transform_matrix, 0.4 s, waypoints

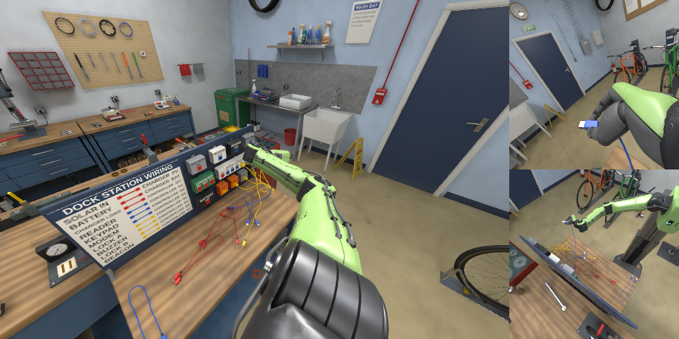R 336 -767 380, 20 -81 -55, -96 -27 4, 2, tips 13 35 123, 17 60 125, 7 45 63, -10 43 56. Base. Head -60 36. Camera 95 -77 812, 41 -70 -58, -86 -50 0
matrix: 0.185 -0.961 0.204 0.336 -0.525 -0.272 -0.807 -0.767 0.831 0.042 -0.555 0.380; gripper: 0.002; thumb: 0.013 0.035 0.123; index: 0.017 0.060 0.125; middle: 0.007 0.045 0.063; ring: -0.010 0.043 0.056
base: 0.000 0.000 0.000
head: -1.044 0.620

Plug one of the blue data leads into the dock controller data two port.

matrix: 0.185 -0.961 0.204 0.335 -0.524 -0.272 -0.807 -0.767 0.831 0.042 -0.554 0.377; gripper: 0.000; thumb: 0.018 0.056 0.115; index: 0.020 0.036 0.114
